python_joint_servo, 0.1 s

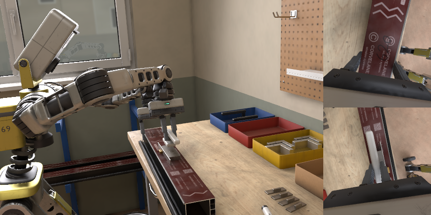R joints 122 43 -117 91 -83 100 133, 475 -309 125, -1 -36 -93, -100 3 0, 18. L joints 76 10 -65 79 -99 91 -27, 478 -49 44, -1 -33 -94, -100 4 0, 78. Torso joints 367. Camera 216 -1276 476, 23 94 -24, 96 -25 -7
right.servo_j([2.122, 0.746, -2.044, 1.585, -1.445, 1.752, 2.316])
right.gripper.move(0.018)
left.servo_j([1.323, 0.178, -1.140, 1.385, -1.735, 1.589, -0.478])
left.gripper.move(0.078)
torso.move(0.367)

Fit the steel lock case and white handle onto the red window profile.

right.servo_j([2.105, 0.752, -2.049, 1.604, -1.459, 1.731, 2.325])
right.gripper.move(0.000)
left.servo_j([1.324, 0.177, -1.141, 1.384, -1.734, 1.591, -0.479])
left.gripper.move(0.068)
